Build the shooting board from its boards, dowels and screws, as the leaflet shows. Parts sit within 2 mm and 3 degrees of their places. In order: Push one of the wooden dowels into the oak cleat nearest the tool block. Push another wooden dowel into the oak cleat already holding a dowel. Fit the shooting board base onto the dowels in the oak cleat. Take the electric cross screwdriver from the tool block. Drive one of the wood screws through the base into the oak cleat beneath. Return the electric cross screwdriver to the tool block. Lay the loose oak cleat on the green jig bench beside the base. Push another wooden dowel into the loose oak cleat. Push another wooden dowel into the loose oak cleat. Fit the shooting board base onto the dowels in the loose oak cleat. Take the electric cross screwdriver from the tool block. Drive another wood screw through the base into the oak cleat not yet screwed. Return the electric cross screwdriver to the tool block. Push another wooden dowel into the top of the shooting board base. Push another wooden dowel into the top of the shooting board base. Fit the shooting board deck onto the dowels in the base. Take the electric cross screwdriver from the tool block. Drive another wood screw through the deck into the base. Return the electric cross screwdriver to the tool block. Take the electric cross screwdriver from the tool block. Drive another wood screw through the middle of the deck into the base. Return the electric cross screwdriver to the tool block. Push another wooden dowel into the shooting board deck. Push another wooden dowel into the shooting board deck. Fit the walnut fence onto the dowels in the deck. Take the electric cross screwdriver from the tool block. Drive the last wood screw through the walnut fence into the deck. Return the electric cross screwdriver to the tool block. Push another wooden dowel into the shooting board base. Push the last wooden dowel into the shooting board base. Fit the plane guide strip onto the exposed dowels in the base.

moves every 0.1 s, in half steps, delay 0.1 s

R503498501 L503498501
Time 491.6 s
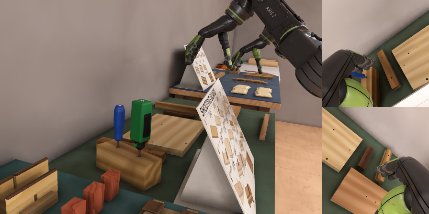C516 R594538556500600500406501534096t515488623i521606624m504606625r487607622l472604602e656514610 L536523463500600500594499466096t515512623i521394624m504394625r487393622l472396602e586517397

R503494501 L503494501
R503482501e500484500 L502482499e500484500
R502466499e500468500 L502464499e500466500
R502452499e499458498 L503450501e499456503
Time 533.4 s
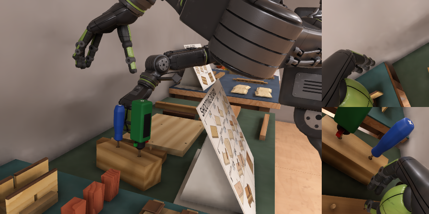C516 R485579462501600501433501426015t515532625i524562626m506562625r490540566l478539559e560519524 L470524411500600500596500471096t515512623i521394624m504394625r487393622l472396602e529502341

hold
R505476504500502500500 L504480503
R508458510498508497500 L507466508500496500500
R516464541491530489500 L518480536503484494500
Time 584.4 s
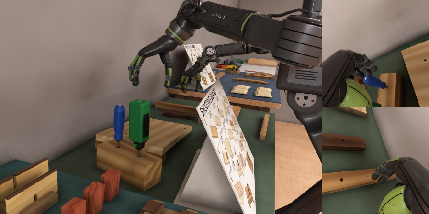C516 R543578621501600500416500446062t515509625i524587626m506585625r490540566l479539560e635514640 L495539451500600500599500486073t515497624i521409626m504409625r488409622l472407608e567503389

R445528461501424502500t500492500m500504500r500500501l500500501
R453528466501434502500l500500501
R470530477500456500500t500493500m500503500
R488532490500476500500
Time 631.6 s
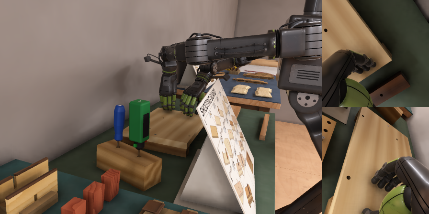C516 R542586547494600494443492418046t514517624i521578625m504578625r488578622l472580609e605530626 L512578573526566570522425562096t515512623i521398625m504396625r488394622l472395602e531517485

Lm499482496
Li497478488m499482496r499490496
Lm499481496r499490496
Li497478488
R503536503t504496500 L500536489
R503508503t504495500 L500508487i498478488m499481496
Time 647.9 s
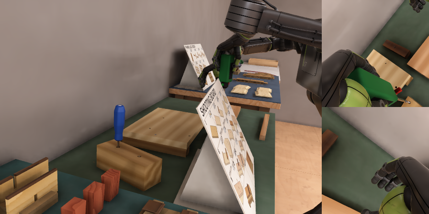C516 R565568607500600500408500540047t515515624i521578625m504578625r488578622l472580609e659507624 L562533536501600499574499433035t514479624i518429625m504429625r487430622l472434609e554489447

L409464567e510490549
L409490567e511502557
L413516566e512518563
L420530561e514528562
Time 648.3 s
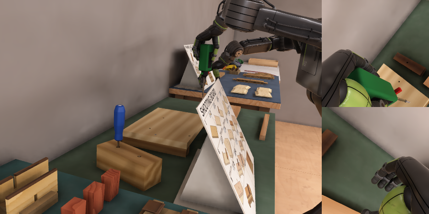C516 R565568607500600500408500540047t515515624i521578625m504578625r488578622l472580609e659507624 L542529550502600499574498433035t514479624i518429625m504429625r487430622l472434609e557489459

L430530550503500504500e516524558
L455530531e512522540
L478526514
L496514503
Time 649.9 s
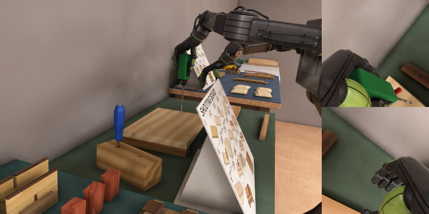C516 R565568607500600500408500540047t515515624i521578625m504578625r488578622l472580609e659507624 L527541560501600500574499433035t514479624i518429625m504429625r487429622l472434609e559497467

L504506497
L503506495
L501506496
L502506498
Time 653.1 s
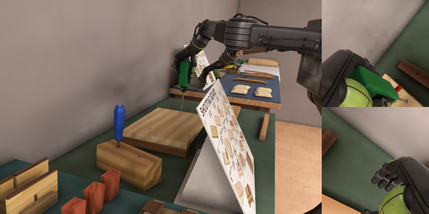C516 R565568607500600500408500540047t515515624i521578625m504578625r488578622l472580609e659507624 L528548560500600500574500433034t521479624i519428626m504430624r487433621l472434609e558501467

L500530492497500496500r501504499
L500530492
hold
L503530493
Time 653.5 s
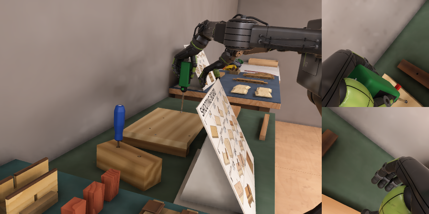C516 R565568607500600500408500540047t515515624i521578625m504578625r488578622l472580609e659507624 L528549560500600500575500434033t527477624i518427626m504432624r488436620l472434609e558502467

L503530493
L503530493
L503532493
hold
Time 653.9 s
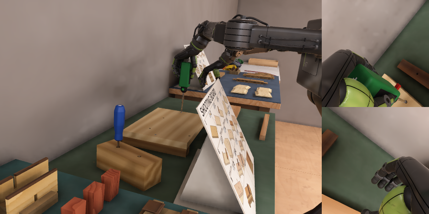C516 R565568607500600500408500540047t515515624i521578625m504578625r488578622l472580609e659507624 L528549560500600501575500434032t528477623i518427626m504432624r488437620l472434609e558502467

L502532491
L502532491
L502532491
L502534491t493454478r500502500
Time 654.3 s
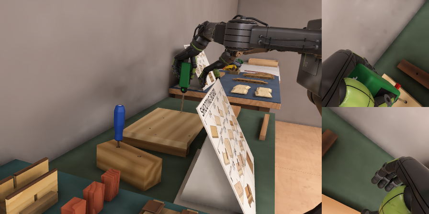C516 R565568607500600500408500540047t515515624i521578625m504578625r488578622l472580609e659507624 L528550560500600501575500434032t529476623i518427626m504432624r488438620l472434609e558502467

hold
L504534491
L505534493t492455478r500502500
L503534493
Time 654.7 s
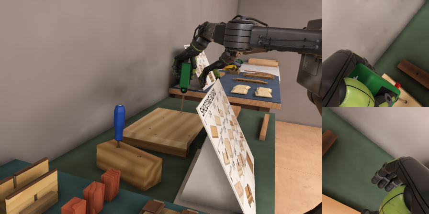C516 R565568607500600500408500540047t515515624i521578625m504578625r488578622l472580609e659507624 L528550560500600501575501434031t531475623i517426625m504432624r488439620l472434609e558503467

L502536491
L504536491
hold
L505536493r500499501
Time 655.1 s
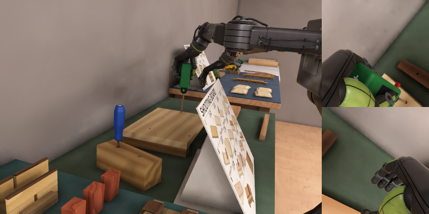C516 R565568607500600500408500540047t515515624i521578625m504578625r488578622l472580609e659507624 L528550560500600501575501434030t533475623i517426625m504433623r488440620l472434609e558503467

hold
hold
L504534491r500498501
hold
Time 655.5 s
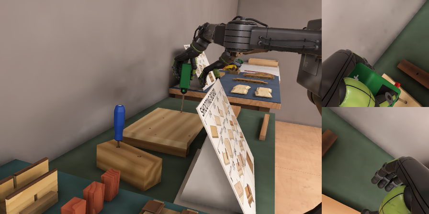C516 R565568607500600500408500540047t515515624i521578625m504578625r488578622l472580609e659507624 L528551560500600501575501434030t534474622i517426625m504433623r488439621l472434609e558503467

hold
hold
hold
hold
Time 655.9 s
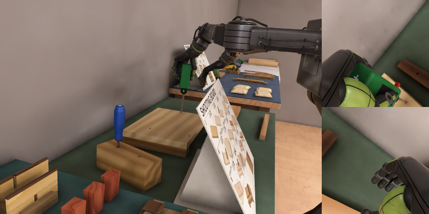C516 R565568607500600500408500540047t515515624i521578625m504578625r488578622l472580609e659507624 L528551560500600501575501434030t534474622i517426625m504433623r488438622l472434609e558503467

hold
hold
hold
hold
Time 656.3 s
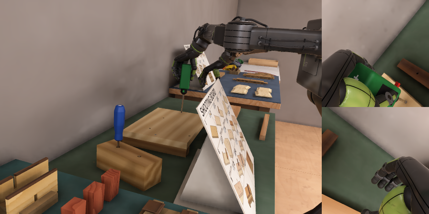C516 R565568607500600500408500540047t515515624i521578625m504578625r488578622l472580609e659507624 L527551560500600501575501434029t534474622i517426625m504433623r488438622l472434609e558503467

hold
hold
hold
hold
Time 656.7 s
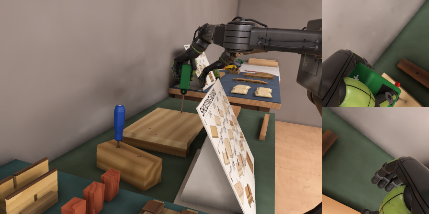C516 R565568607500600500408500540047t515515624i521578625m504578625r488578622l472580609e659507624 L527552560500600501575501434029t534474622i517426625m504433623r488438622l472434609e558504467

hold
hold
hold
hold
hold
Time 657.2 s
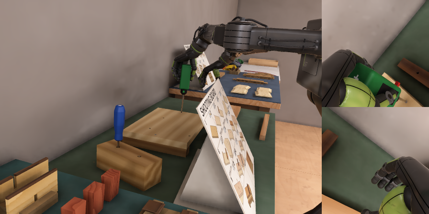C516 R565568607500600500408500540047t515515624i521578625m504578625r488578622l472580609e659507624 L527552560499600500576501435029t535473622i516426625m504433623r488438622l472434609e558503467

hold
L507524495
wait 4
L505502493t487460482i504530491m501509498r500499500
L500480488497504496500t486466487i504526493m501507498
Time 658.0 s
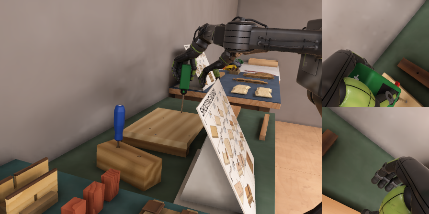C516 R565568607500600500408500540047t515515624i521578625m504578625r488578622l472580609e659507624 L527552560499600500576501435029t535473622i516426625m504433623r488438622l472434609e558503467

L488460458t486473491i503522494m501506498
L476450421t492475492i501520495m500507497r500501499
L468460388500502500500t497476493i500517496m500507498r500504498e474482401
L467476374500504500500t500477494i500515497e480494386
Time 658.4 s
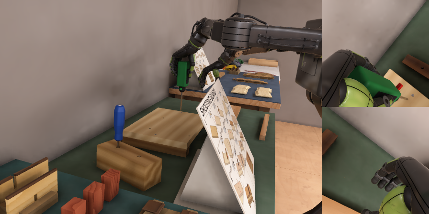C516 R565568607500600500408500540047t515515624i521578625m504578625r488578622l472580609e659507624 L524546552501600499575499434035t525478624i520426626m504430625r487434622l472434609e555501459

L465488372t501479494i499514497m500506498r500503499e488498388
L463490377500502498500t501480494i499513497m500505498e497504393
L463490377t500481495e506502395
L465490374500502498500t499482496i500513498e512500398
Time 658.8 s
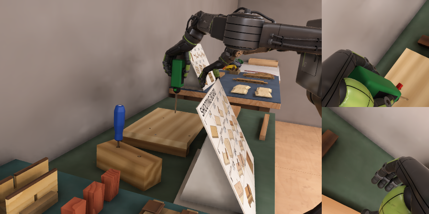C516 R565568607500600500408500540047t515515624i521578625m504578625r488578622l472580609e659507624 L515543522501600499573499432034t527478624i519426626m504431625r487436621l472434609e553500428

L467490374r500501500
L465486374500502500500i501512498m500504499
L465492374498502500500t498482496
L463490375498502500500
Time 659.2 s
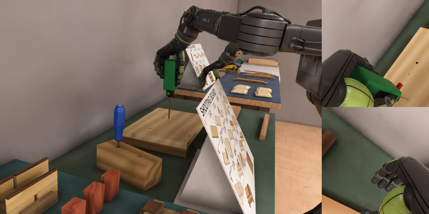C516 R565568607500600500408500540047t515515624i521578625m504578625r488578622l472580609e659507624 L509541498501600499572499431034t528478624i519426626m504431625r487436621l472434609e557501412

L463488377t498483496e533504430
L463490375500502500500e535500438
L463490377e534498446
L463490375500502498500
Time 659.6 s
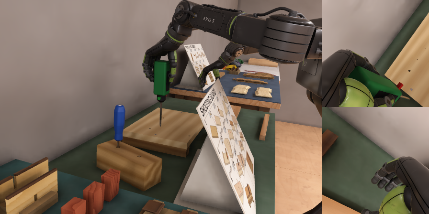C516 R565568607500600500408500540047t515515624i521578625m504578625r488578622l472580609e659506624 L501540472501600499571498430035t528478624i519426626m503430625r487436622l472434609e564502396

L465488376
L465490376498502500500
L467492386
L472492401498502500500
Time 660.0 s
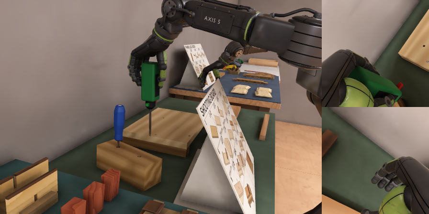C516 R565568607500600500408500540047t515515624i521578625m504578625r488578622l472580609e659507624 L492538442502600498570498429035t528478624i519426626m503430625r487436622l472434609e571504386

L481504434
L492516469e502502498
L498510490m500505498r500500501e502496498
Le500496502
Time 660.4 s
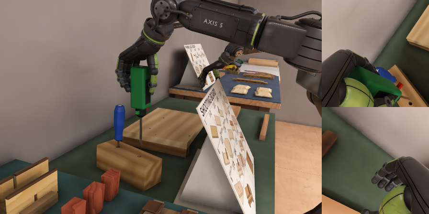C516 R565568607500600500408500540047t515515624i521578625m504578625r488578622l472580609e659507624 L488540430502600498570497428035t528478624i519426626m503430625r487436622l472434609e572504385

hold
hold
hold
hold
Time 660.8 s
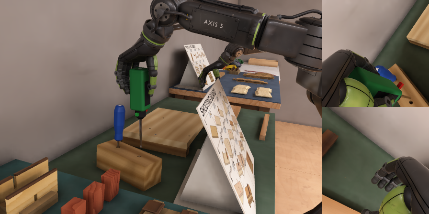C516 R565568607500600500408500540047t515515624i521578625m504578625r488578622l472580609e659507624 L488541429502600498570497428034t528478624i519426626m503431625r487435623l472434609e572504385

L504496501
L505496503
hold
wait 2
L504498497500502502500
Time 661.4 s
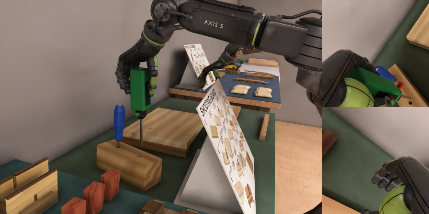C516 R565568607500600500408500540047t515515624i521578625m504578625r488578622l472580609e659507624 L488541430502600498570497428034t528478624i519426626m503431625r487435623l472434609e572504385

L505502495499506504500
L507508493497510507500
L509512492495512507500
L509516494497508505500
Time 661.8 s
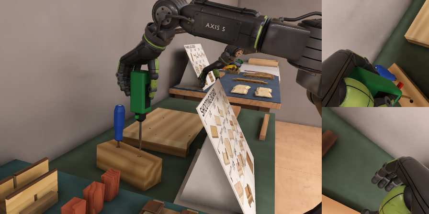C516 R565568607500600500408500540047t515515624i521578625m504578625r488578622l472580609e659507624 L489543428498600496565498424034t528478624i519426626m503431625r487435623l472434609e573505384

L506518497499504504500
L502514500
L502510500500502500500
hold
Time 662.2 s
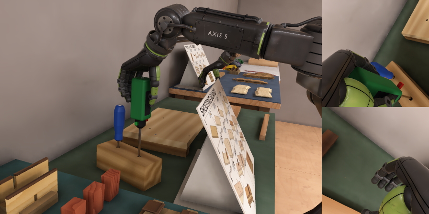C516 R565568607500600500408500540047t515515624i521578625m504578625r488578622l472580609e659507624 L489547428496600495564499423034t528478624i519426626m503431625r487435623l472434609e574506383

hold
hold
hold
L504504499
L504514499
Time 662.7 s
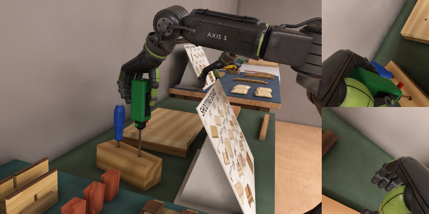C516 R565568607500600500408500540047t515515624i521578625m504578625r488578622l472580609e659507624 L489548428496600495563499422034t528478624i519426626m503431625r487435623l472434609e574507383

L502528500
L502536500
L502542502498498500500
L504540501
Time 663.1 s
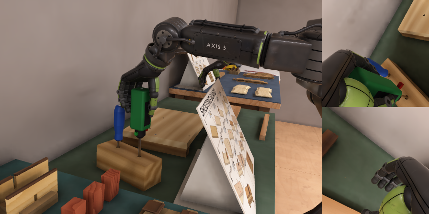C516 R565568607500600500408500540047t515515624i521578625m504578625r488578622l472580609e659507624 L489555428496600495563499423034t528478624i519426626m503431625r487435623l472434609e574509383

L504530501
L504518499
L502506500
hold
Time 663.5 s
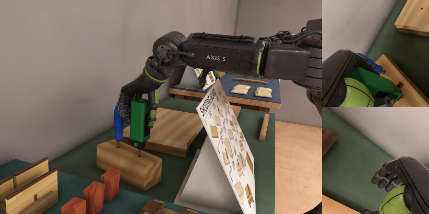C516 R565568607500600500408500540047t515515624i521578625m504578625r488578622l472580609e659507624 L490562428496600494564498423034t528478624i519426626m503431625r487435623l472434609e575512383

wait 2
L502496500t499491498i500506499m500502499
Lt499500500i500501500m500501500
Lt500502500i500498500m500498500r500498500l500498500
Lt500504500i500496500m500496500r500495500l500495500
Lt497509500i500490499m500488500r500485499l500484500
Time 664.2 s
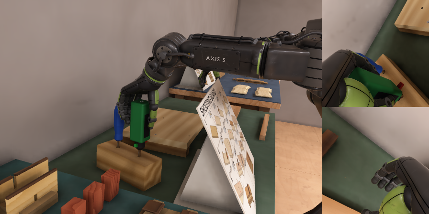C516 R565568607500600500408500540047t515515624i521578625m504578625r488578622l472580609e659507624 L490562428496600494564498423038t527480624i519425626m503430625r487435623l472433609e575512383

Lt492513500i501489499m500486500r500480499l499481500
Lt491509500i501493499m501490500l500485499
Lt492504500i501498500l501494499
Lr501498500
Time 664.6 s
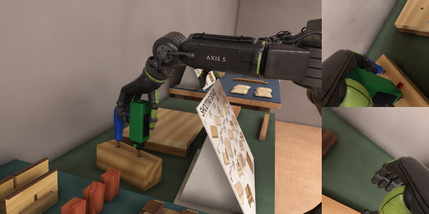C516 R565568607500600500408500540047t515515624i521578625m504578625r488578622l472580609e659507624 L490561428496600494564498423061t521491624i520414625m503416625r487415622l471413609e575512383

Lt497500500r501500500
hold
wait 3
L502488500t499505500i501495500m500494500r500495500l500497500
L502472500
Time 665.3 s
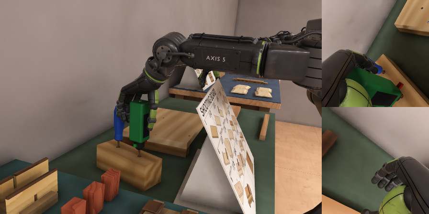C516 R565568607500600500408500540047t515515624i521578625m504578625r488578622l472580609e659507624 L490562428496600494564498423063t516492624i520414625m504415625r488413622l473412609e575512383

L502446500
L502420498i500499500l500498499e496468501
L502412498e498462500
L504426499
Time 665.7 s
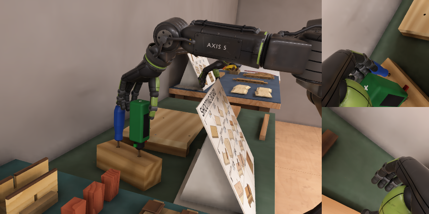C516 R565568607500600500408500540047t515515624i521578625m504578625r488578622l472580609e659507624 L489549428496600494564499423073t515497624i521409625m504409625r488409622l473409609e574506383

L504450499500500500500
hold
L500494498
hold
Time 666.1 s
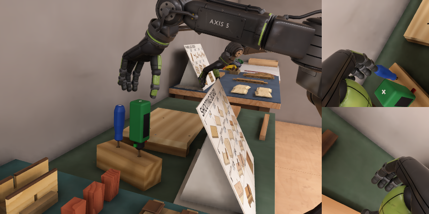C516 R565568607500600500408500540047t515515624i521578625m504578625r488578622l472580609e659507624 L490540428496600494564499423073t515497624i521409625m504409625r488409622l473411609e574504383

L502498500
Ri500501500
Rt500494501i501508502m500505501r500494498l500499500
Rt500484501i502518501m501514501r500477488l503484497
Rt500477500i502520500m502522501r501466468l506464482
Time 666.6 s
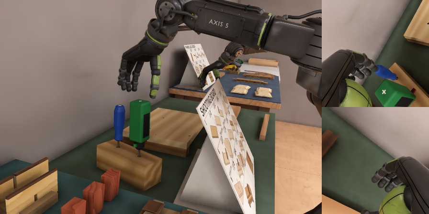C516 R565568607500600500408500540062t515509625i522588627m504584626r488568618l473575609e659507624 L490540428496600494564498423073t515497624i521409625m504409625r488409622l473411609e574504383

Rt500479498i502518498m502522500r502472455l506462460
Rm501515499r502486463l503479457
Rr501497482l500496472
Rm500502499l500500492
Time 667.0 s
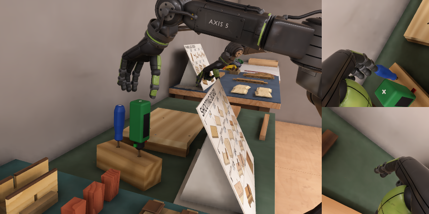C516 R565568607500600500408500540096t515488623i523604625m506606626r490540571l478539563e659507624 L490540428496600494564498423073t515497624i521409625m504409625r488409622l473411609e574504383

Rr500500495l501501497
R502490498 L504486499
R501474496l500500498 L506466499500498500500
R501472475500496502500t500516501i500489500m500488500l500500499 L528454486502480500500
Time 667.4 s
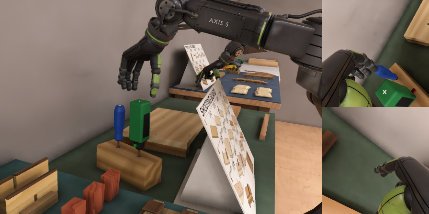C516 R564565606500600500408500540096t515488623i523604625m506606625r490540566l479539560e659507624 L490537428496600494564498423073t515497624i521409625m504409625r488409622l473411609e574503383

R502488438500490502500 L567454468504452499500
R503504410500484502500t500514501i500489500m500488500 L597460452506432499500
R503510402500484502500t500512500i500489500m500488500 L608464448506426499500
R501514404500484502500t500514500i500488500m500488500 L601470452506428499500
